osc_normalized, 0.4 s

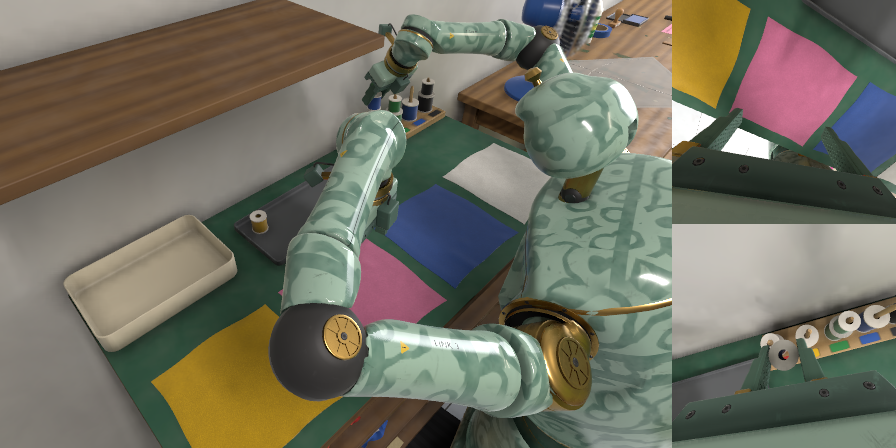R 676 -279 964, 52 -18 -84, -32 -95 0, 35. L 453 165 949, 0 0 -100, 0 -100 0, 110. Base. Camera 229 608 1480, 38 -61 -69, -85 -53 0

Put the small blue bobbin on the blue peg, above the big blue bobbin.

[-0.054, -0.483, -0.009, 0.002, 0.000, -0.103, 0.43, 0.000, 0.000, 0.000, 0.000, 0.000, 0.000, -1.00, 0.000, 0.000, 0.000]
